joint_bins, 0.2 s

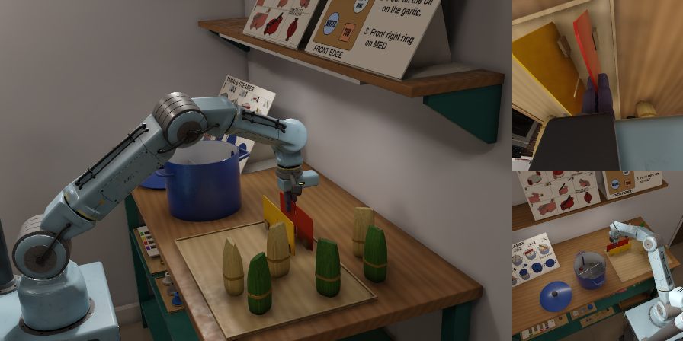R joints 9 48 27 73 -42 75 -92, 676 61 76, -1 1 -100, 100 0 -1, 1. Torso joints 481. Camera 129 -1221 706, 31 88 -35, 93 -35 -5

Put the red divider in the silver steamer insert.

128 124 128 124 127 137 123 0 128
